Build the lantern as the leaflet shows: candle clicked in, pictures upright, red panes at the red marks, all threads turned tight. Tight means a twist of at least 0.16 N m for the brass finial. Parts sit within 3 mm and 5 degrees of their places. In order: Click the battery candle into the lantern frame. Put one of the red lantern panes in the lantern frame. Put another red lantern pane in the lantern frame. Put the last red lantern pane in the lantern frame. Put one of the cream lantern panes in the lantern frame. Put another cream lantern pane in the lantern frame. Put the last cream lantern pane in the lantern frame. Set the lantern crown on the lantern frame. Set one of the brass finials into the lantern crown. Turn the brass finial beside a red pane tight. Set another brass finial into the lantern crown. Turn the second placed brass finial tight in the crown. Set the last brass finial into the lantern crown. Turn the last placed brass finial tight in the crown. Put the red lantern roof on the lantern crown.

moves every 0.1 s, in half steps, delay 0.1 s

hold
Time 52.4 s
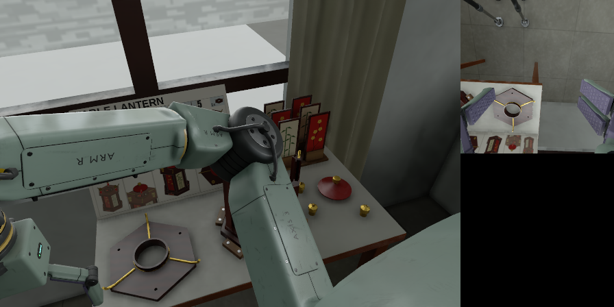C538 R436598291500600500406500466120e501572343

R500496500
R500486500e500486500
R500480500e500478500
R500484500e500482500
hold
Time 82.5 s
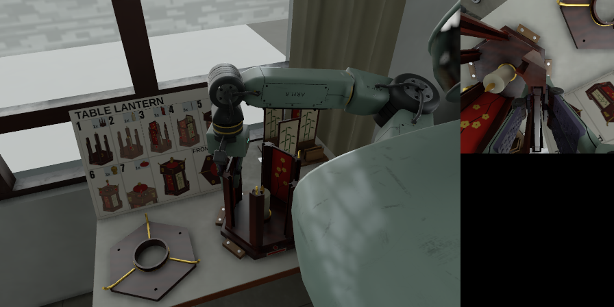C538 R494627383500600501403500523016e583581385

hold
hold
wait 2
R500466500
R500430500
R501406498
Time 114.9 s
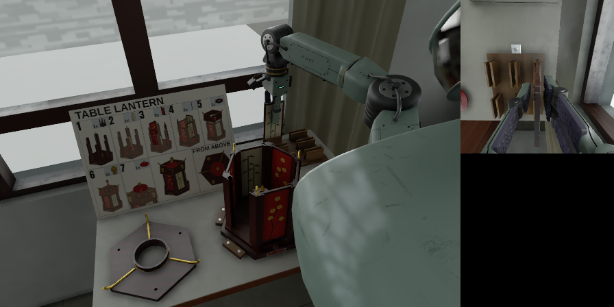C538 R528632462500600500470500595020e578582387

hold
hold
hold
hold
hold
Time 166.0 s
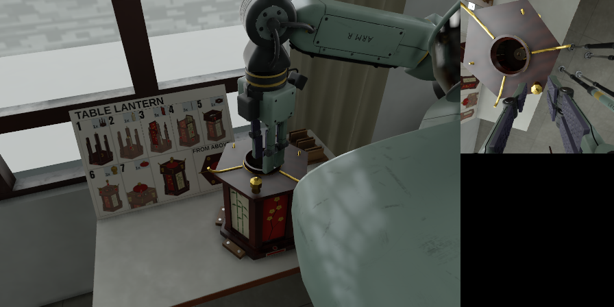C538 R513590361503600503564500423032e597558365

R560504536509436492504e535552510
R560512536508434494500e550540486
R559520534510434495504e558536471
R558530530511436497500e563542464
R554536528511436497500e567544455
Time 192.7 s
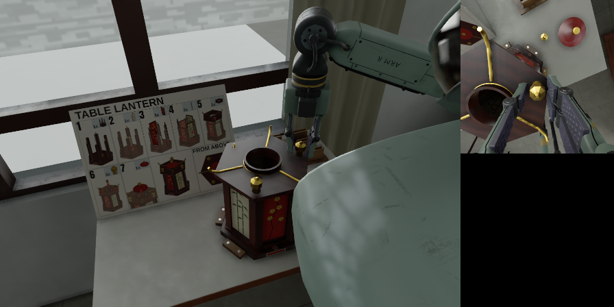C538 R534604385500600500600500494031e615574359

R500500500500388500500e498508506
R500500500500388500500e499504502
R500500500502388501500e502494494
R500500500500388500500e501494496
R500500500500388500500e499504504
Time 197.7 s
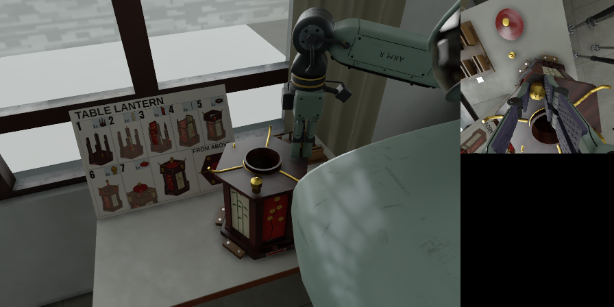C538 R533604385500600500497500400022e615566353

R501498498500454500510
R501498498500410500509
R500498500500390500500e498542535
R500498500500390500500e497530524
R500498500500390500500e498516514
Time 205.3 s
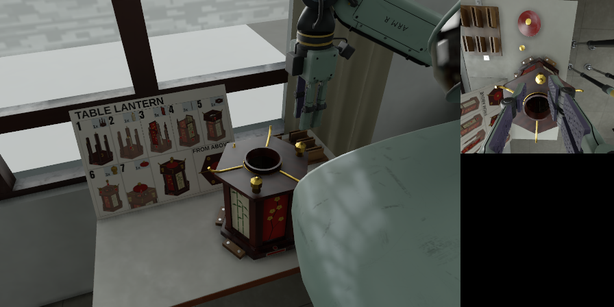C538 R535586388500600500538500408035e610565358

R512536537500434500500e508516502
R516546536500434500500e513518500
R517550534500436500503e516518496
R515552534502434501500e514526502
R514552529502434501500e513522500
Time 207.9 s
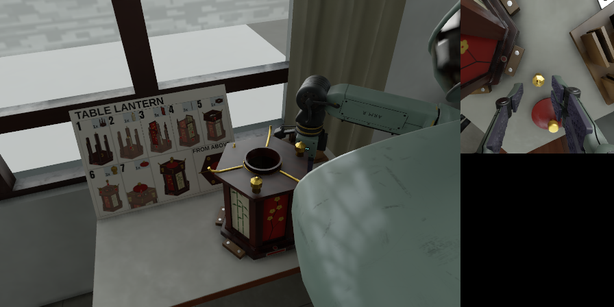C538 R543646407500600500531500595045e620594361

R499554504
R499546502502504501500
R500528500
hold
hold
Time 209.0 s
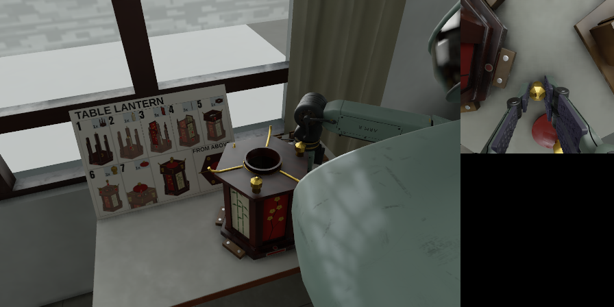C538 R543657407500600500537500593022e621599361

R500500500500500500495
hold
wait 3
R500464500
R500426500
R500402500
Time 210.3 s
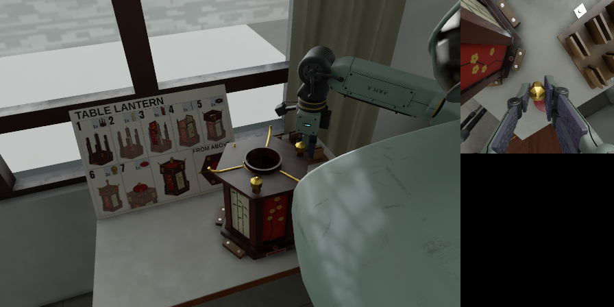C538 R543627407500600500535500593022e618584361

R495422503500434500500e482466503
R494432500500432500500
R494440500500432500500e481478509
R491440502501430498500e479466502
R489442501501432498500e476476510
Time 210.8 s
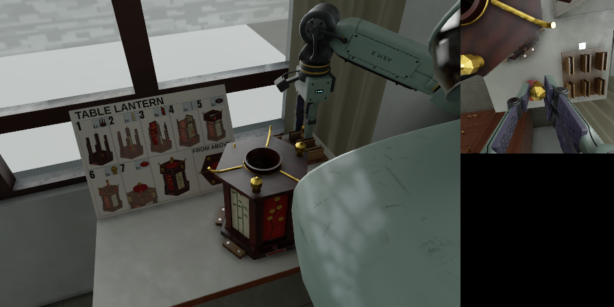C538 R541606407500600500479500598022e613575362

R485444502500432500500e474486517
R473454500500432500500e471472512
R461466499500432500500e463474518
R449482495501434498500e462494530
R442494493500432500500e459510540
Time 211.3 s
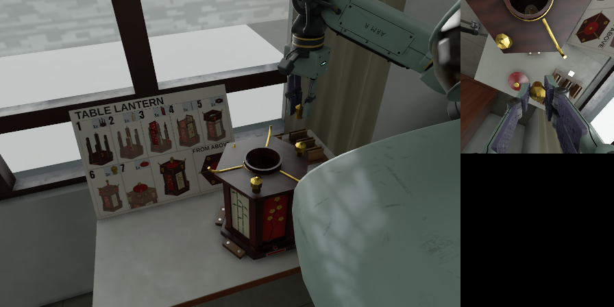C538 R535593408500600500426500567022e606569365

R441498489500432500500e460510536
R442498485500430500500e465492521
R441502481500430500500e463488518
R444504479500434500500e464502525
R445506480499434502500e461516532
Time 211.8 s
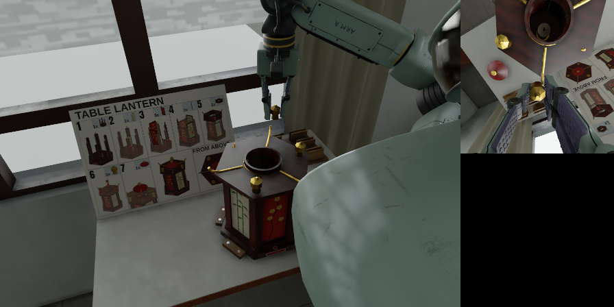C538 R520592404501600500400501510022e596568373

R444508479499432502500e462504524
R444512479500432500500e464494516
R446514478500432500500e461502520
R446516478500432500500e459516527
R447516480499434502500e456522529
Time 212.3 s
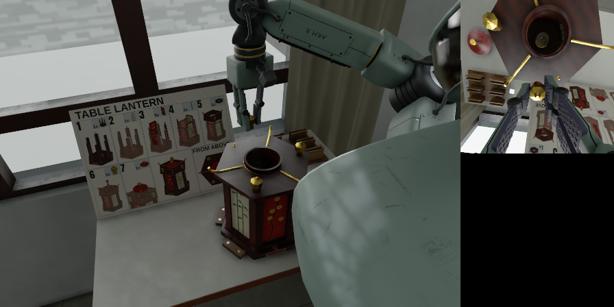C538 R505595399500600500414500450022e585570379

R455514483499444502500
R467512486500458500500
R481508492500476500500
hold
hold
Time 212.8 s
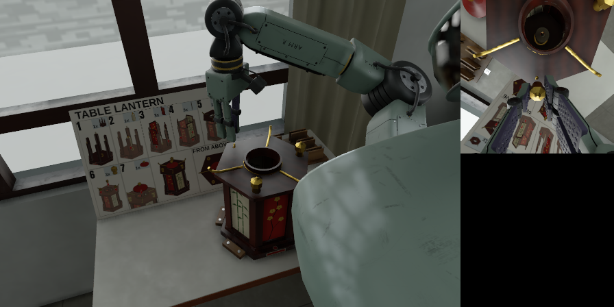C538 R495599395500600500444500417022e576574385

hold
R507508496
R514516494
R514518496
R507516498
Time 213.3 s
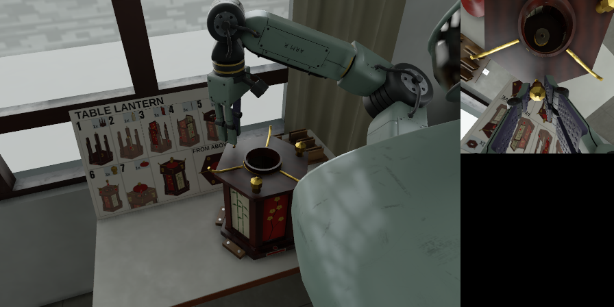C538 R496600394500600500444500417022e578576385

R500516500e509500497
R500516500e508492494
Re506492495
hold
hold
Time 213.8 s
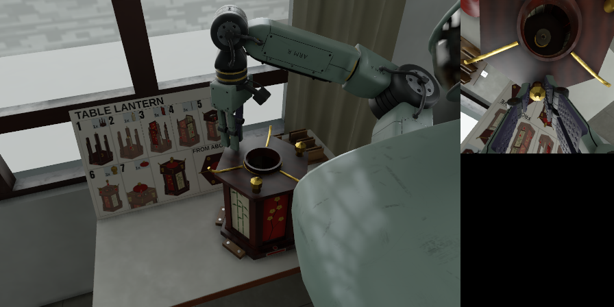C538 R497604394500600500444500417022e580575384

hold
R501502498500546500500
R501502498500592500500
R501502498500614500500
R501502498500614500500
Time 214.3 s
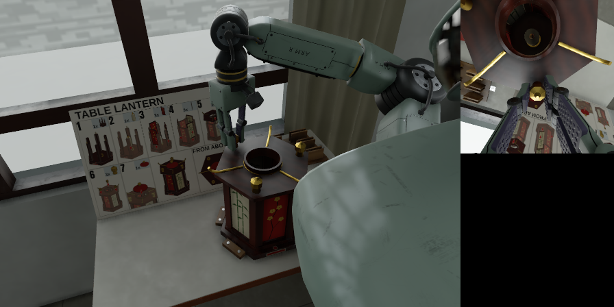C538 R497604394500600500415500447022e582572382

R500502500500616500500e506472481
R500502500500614500500e502492494
R500502500500614500500e500500500
R500502500500616500500e499502502
R502502501500612500500e499504502
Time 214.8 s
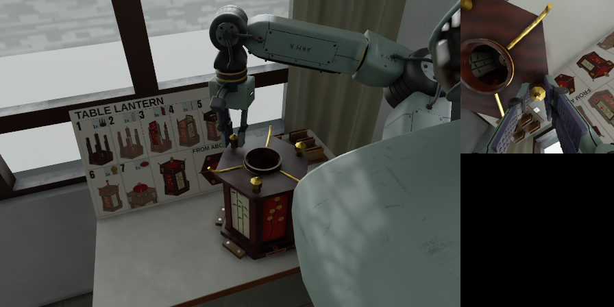C538 R497604394500600501412500548022e583566378

R502502501500612500500e504494495
R502502501500616500500e502498499
R502502501500614500500e501506504
R502502501500616500500e502500499
R502502501500614500500e501500498
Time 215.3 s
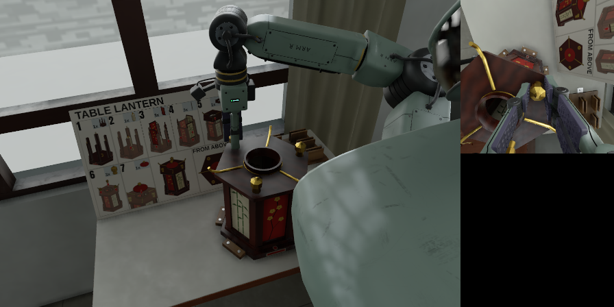C538 R497604394500600500496500600022e583566378

R502502501500616500500e501506502
R502502501500616500500e502500501
R502502501500616500500e502500501
R502502499500612500500e501506502
R502502499500614500500e501500498
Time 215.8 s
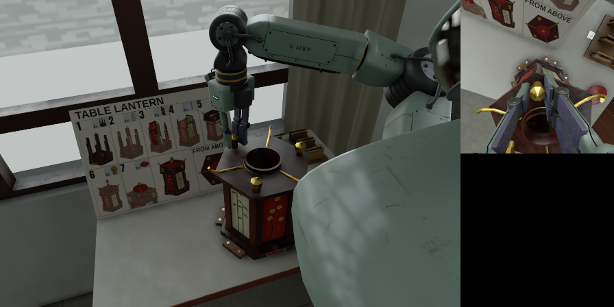C538 R497604394500600501585500553022e583565378

R502502499498614499500e500500500
R502502499498616499500e503496497
R502502499500612500500e501498498
R502502499500614500500e499506504
R502502499498614499500e502502501
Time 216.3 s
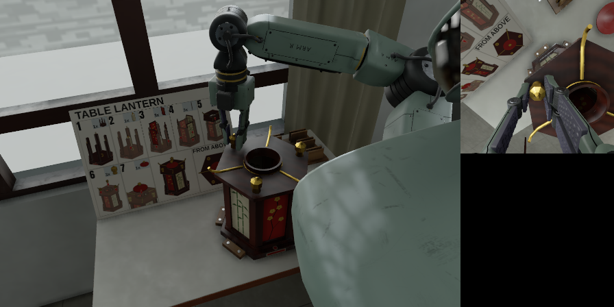C538 R497604394500600501589500454022e583565378

R502502499498614499500e501496498
R502502499500608500500
R502502499500568500500e503484488
hold
hold
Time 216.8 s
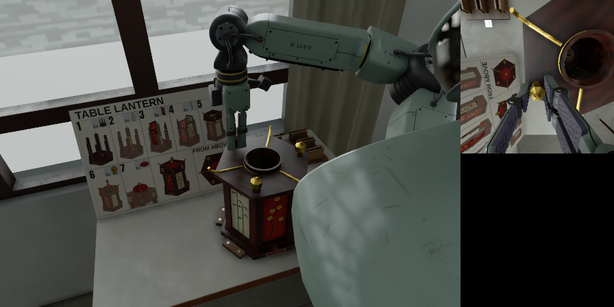C538 R497604394500600501527501404022e583563376

hold
R501502498500456500510
R501502498500412500509
R501502498499392498500
R500500500501388498500e487552531
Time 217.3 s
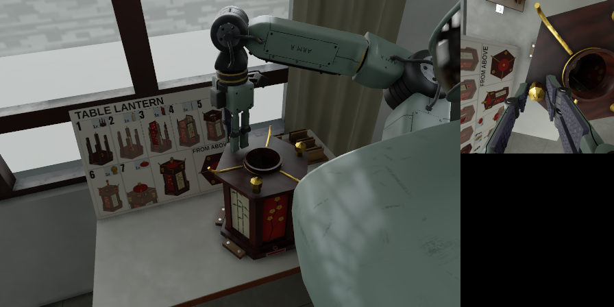C538 R497604394500600500562501421031e583567379

R500500500500388500500e490534520
R500500500500390500500e495516509
R500498500500392500500e498498499
R500500500500390500500e497506503
R500500500500390500500e499502502
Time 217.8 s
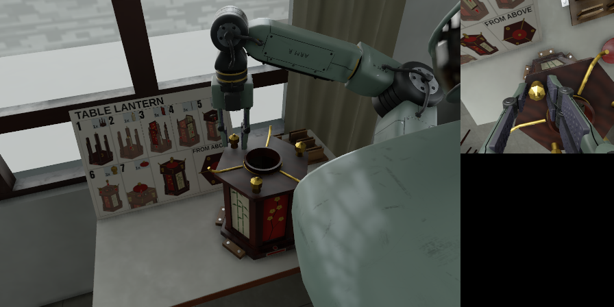C538 R497604394500600500599500512031e581574383

R500500500500390500500e499502502
R500500500500392500500e500498500
R500500500500392500500e501496498
R500500500500392500500e500500500
R500500500500392500500e501498498
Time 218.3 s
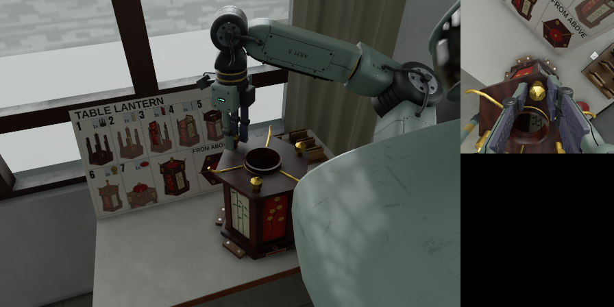C538 R497604394500600500543500590031e581574383

R500500500500390500500e500500500
R502500501500392500500e501498498
R500500500500392500500e501496498
R500500500500390500500e500500500
R500500500500390500500e501496498
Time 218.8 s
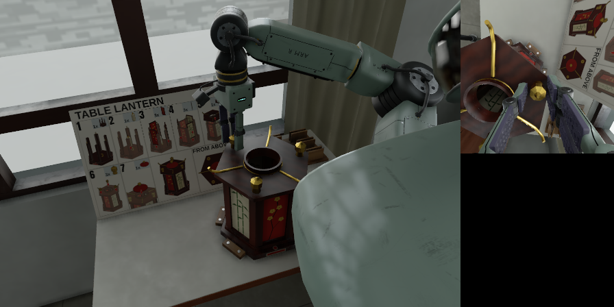C538 R497604394500600500447500585031e581574383

R500502500500390500500e499508504
R500500500500392500500e499504502
R500500500500392500500e499504502
R500500500500392500500e500498500
R500500500500390500500e501496498
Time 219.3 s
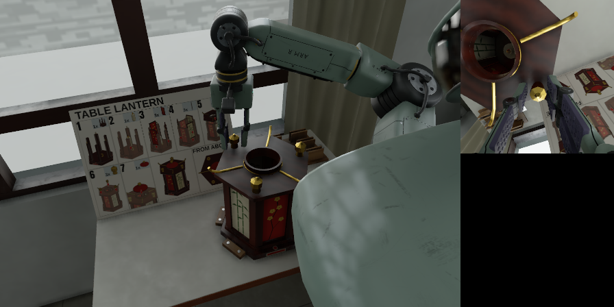C538 R497604394500600500400500500031e581574383

R500500500500392500500e500500500
R500500500500390500500e501496498
R500500500500390500500e499508504
R500500500500406500469
R500500500500478500500
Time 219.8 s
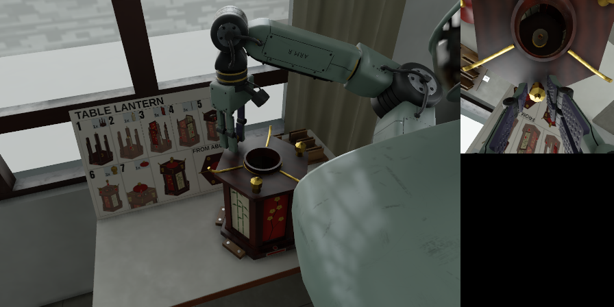C538 R497604394500600500445500417031e581575383

R499500502500562500500
R500500500500604500500e514452473
R500500500500610500500
R500500500500614500500
R500500500500612500500e504478487
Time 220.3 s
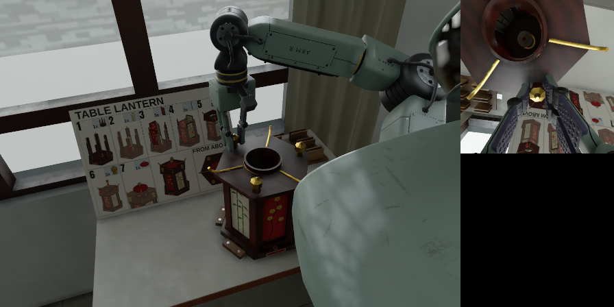C538 R497604394500600500406500465022e582569380

R500500500500614500500e501496498
R500498500500610500500e501494496
R502498501500612500500e501498498
R502498501500612500500e499506504
R502498501500612500500e498498499
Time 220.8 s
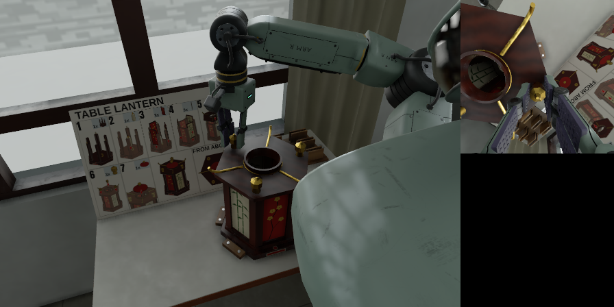C538 R497604394500600500422500563022e583566378

R502498501500610500500e498498499
R502498501500612500500e499506504
R502498501500614500500e500500500
R502498499500610500500e500500500
R502498499500612500500e501494496
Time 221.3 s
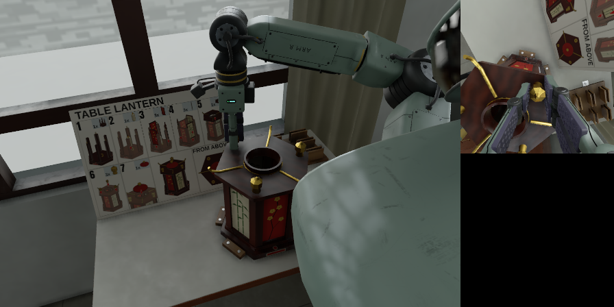C538 R497604394500600500514500599022e583566378

R502498499500610500500e501496498
R502498499500610500500e499506504
R502498499498612499500e499502502
R502498499498612499500e501496498
R501498496500614500500e501498498
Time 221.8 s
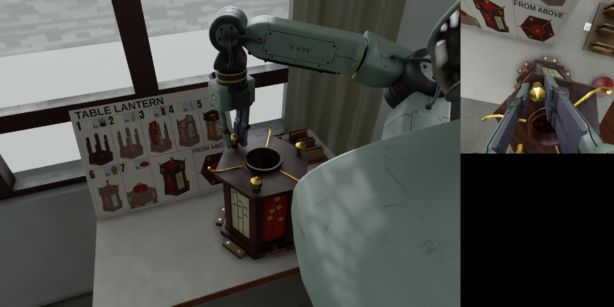C538 R497605394500600500592500540022e583566378

R501498496500612500500e500502500
R501498496500610500500e500500500
R501498498499610502500e502502501
R501498498499610502500e503496497
R501498498500612500500e502500499
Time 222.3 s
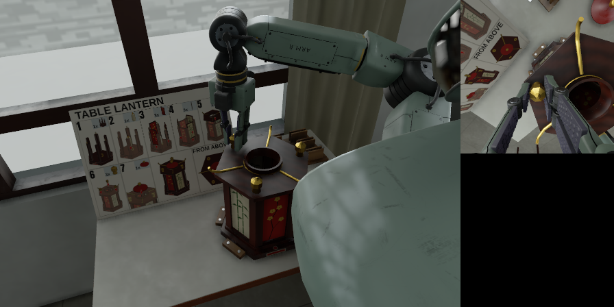C538 R497605394500600500581500442022e583566378

R501498498500612500500e500486492
R501498498500604500500
R501498498500566500500
R501498498500524500500
hold
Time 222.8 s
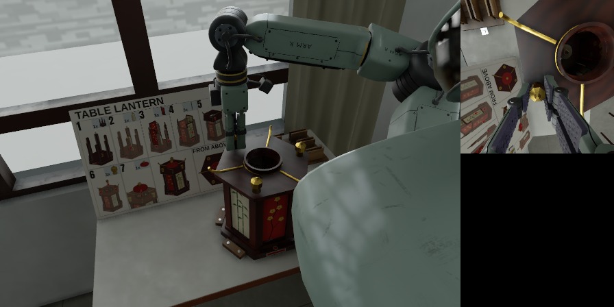C538 R497605394500600500514500401022e583561375

hold
R501498498500454500510
R501498498500408500509e495546530
R501498498500388500500
R501498498500388500500
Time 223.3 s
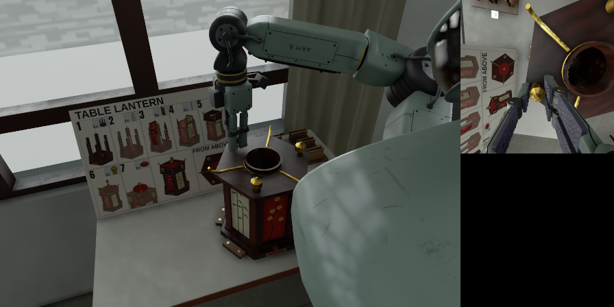C538 R497605394500600500553500415022e583565377

R501498498500388500500
R500500500500388500500e493528517
R499502502500388500500e495514509
R500500500500388500500e498502501
R500500500500388500500e498498499
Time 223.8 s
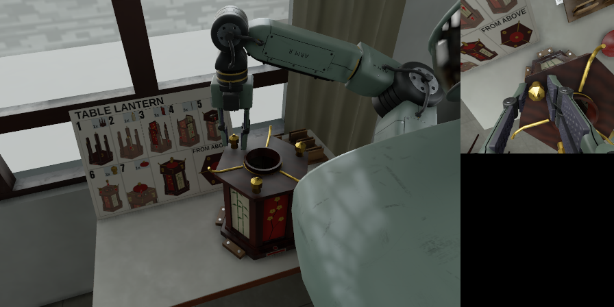C538 R497604394500600500600500502031e581574383

R500500500500388500500e498502501
R500500500500388500500e501496498
R500500500500388500500e500500500
R500500500500390500500e500500500
R500500500500390500500e500498500
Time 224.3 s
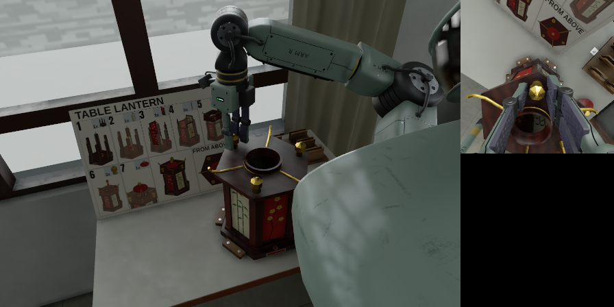C538 R497604394500600500550500587031e581574383

R500500500500388500500e499502502
R500500500500386500500e501498498
R500500500500388500500e500500500
R500500500500388500500e500500500
R500500500500390500500e501496498
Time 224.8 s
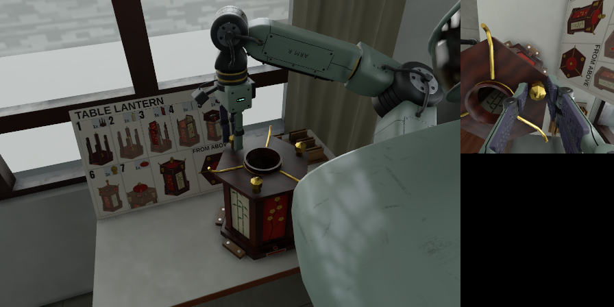C538 R497604394500600500451500587031e581574383

R500500500500390500500e500502500
R500500500502390501500e501498498
R500500500502390501500e502502501
R500500500500388500500e500500500
R500500500500388500500e496508505
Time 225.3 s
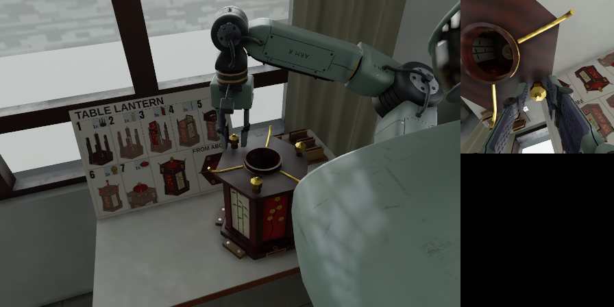C538 R497604394500600500400500505031e581574383

R500500500501388498500e497504503
R500500500501390498500e498498499
R500500500500390500500e498502501
R500500500500402500469
R500500500500480500500
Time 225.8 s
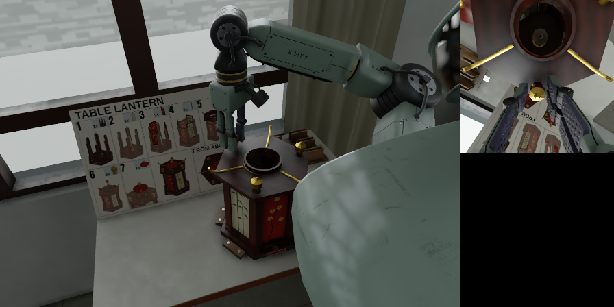C538 R497604394500600500443500418031e581575383

R500502500500562500500
R500500500500604500500e514450473
R500500500500612500500
R500498500500612500500
R500498500500612500500e505478485
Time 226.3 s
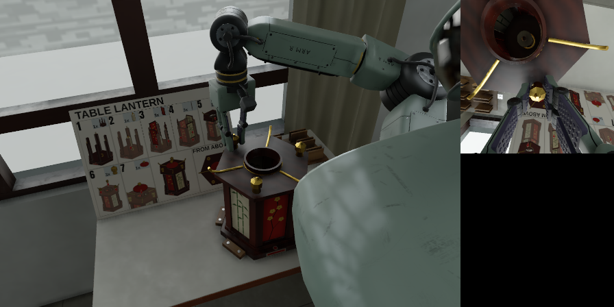C538 R497604394500600500406500466022e582568380

R500498500500614500500e499504502
R502498501500612500500e499504502
R502498501500612500500e501498498
R502498501500612500500e501498498
R502498501500610500500e500500500
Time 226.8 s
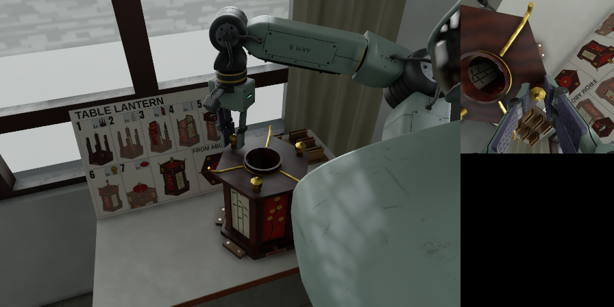C538 R497604394500600500423500563022e583566378

R502498501500614500500e500500500
R502498501500612500500e499502502
R502498501500612500500e501494496
R502498501500610500500e501498498
R502498501500612500500e501506502
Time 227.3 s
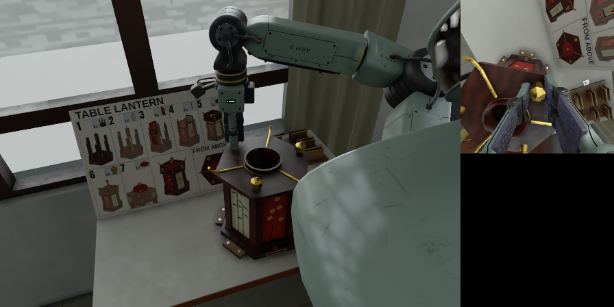C538 R497605394500600500515500599022e583566378

R502498501500612500500e502498499
R502498499500612500500e502500501
R502498499500612500500e503496497
R502498499500612500500e501498498
R502498499500612500500e501506502
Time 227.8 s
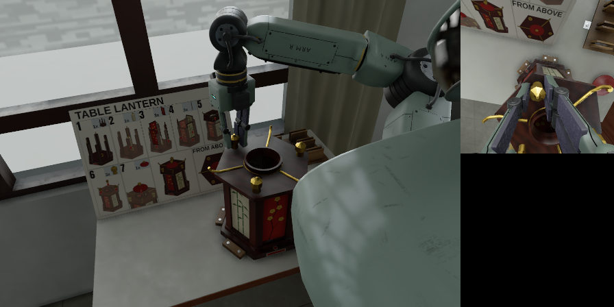C538 R497605394500600500592500538022e583566378

R502498499500610500500e500500500
R501498498500612500500e501496498
R501498498500612500500e501498498
R501498498500612500500e500500500
R501498498500610500500e502502501
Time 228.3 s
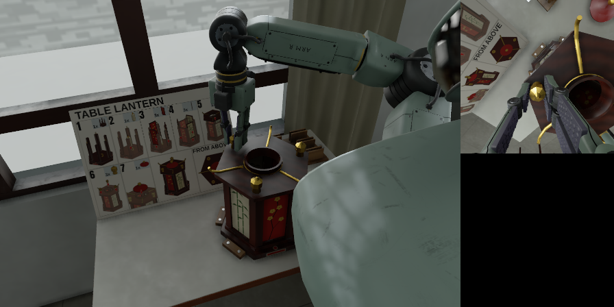C538 R497605394500600500580500440021e583565378

R501498498500612500500
R501498498500604500500e505464476
R501498498500566500500
hold
hold
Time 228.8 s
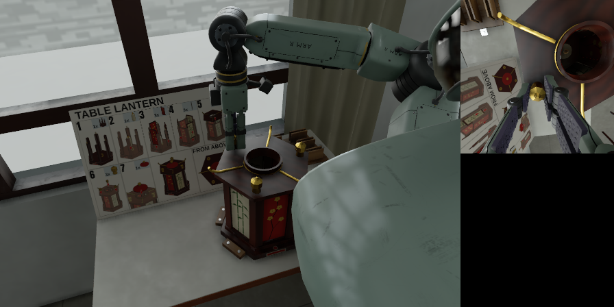C538 R497605394500600500513500401022e583561375

R501498498500500500500
R501498498500492500510
R501498498500454500509
R500498500500412500500
R499500502500390500500e492554533
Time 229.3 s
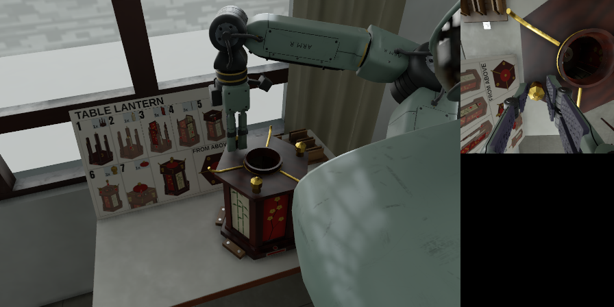C538 R497604394500600500535500406031e583562376

R500502500500388500500
R500502500500384500500
R500500500500386500500e494524515
R500500500500388500500e496510507
R500500500500390500500e498500501
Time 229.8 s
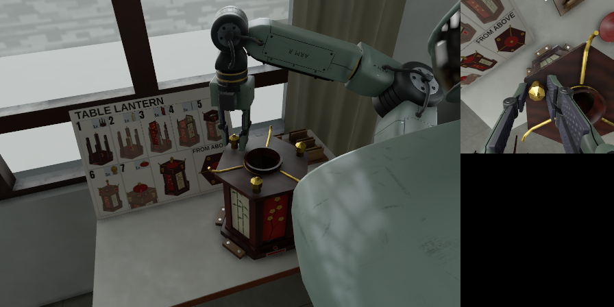C538 R497604394500600500598500482031e581574383

R500500500500386500500e498498499
R500500500500386500500e498502501
R500500500500388500500e501498498
R500500500500386500500e500500500
R500500500500386500500e500500500
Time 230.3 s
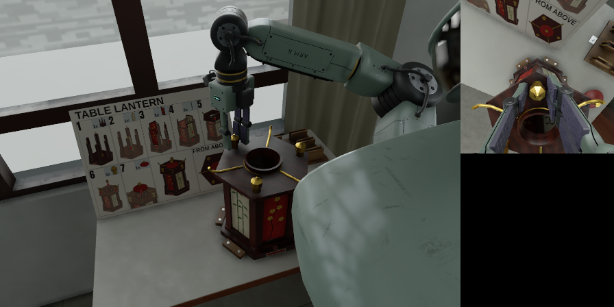C538 R497604394500600500565500576031e581574383

R500500500500388500500e500498500
R500500500500388500500e499504502
R500500500500386500500e502498499
R500500500500388500500e500502500
R500500500500390500500e500500500
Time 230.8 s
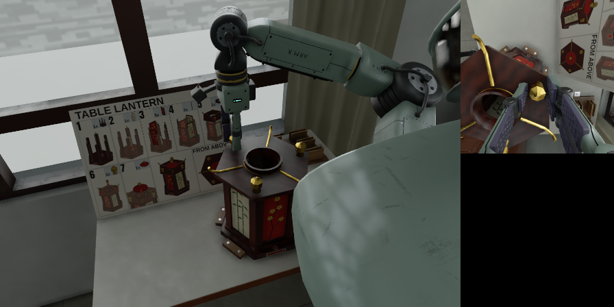C538 R497604394500600500467500594031e581574383

R500500500500386500500e501496498
R500500500500388500500e499502502
R501500498500388500500e500500500
R500500500500388500500e500502500
R500500500500384500500e500500500
